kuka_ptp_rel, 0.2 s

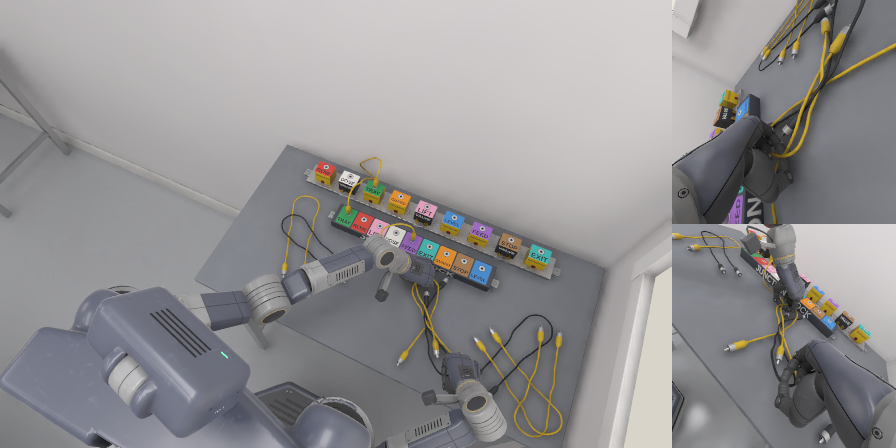R joints 92 13 -46 104 47 -98 -50, 358 -365 47, -4 14 -99, 94 34 1, 0, tips 17 38 107, 19 50 108, 7 45 63, -10 43 56, -22 42 51. L joints -35 59 -4 20 26 -46 -57, 579 -211 -3, 20 4 -98, -21 98 0, 0, tips 17 -38 105, 20 -51 106, 7 -45 63, -10 -43 56, -22 -42 51. Torso joints 642. Base. Camera 49 -261 1236, 42 24 -87, 45 -89 -3

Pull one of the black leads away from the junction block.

R: PTP_REL {A1 -2.41, A2 3.79, A3 1.23, A4 3.46, A5 2.94, A6 -3.08, A7 6.14}
R: SET_thumb({thumb_x -1.1, thumb_y -2.6, thumb_z 2.0})
R: SET_index({index_x -1.0, index_y 2.0, index_z 2.1})
L: PTP_REL {A1 0.00, A2 0.07, A3 0.01, A4 -0.15, A5 0.03, A6 0.06, A7 -0.05}
